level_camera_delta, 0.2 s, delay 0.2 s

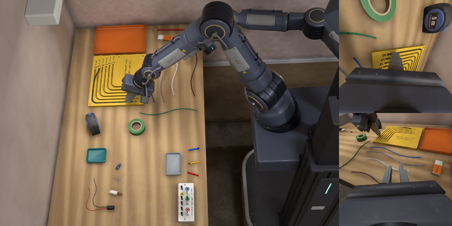R -60 1476 1156, -82 44 -36, -40 0 92, 20. L -271 1485 966, -50 87 0, -87 -50 1, 0. Camera 2368, -7 85 52, 100 8 0

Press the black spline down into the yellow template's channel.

R500500500 L499494500
